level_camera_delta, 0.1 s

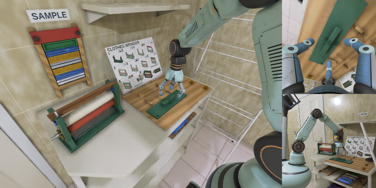R 181 436 602, 0 100 0, -70 0 72, 87, tips 0 -51 147, 44 26 146, -45 26 147. Base. Camera 524, 2 60 80, 100 -3 0

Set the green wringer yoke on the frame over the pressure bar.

R499508501500499500493t500505500i496497500m504497500 B500500500
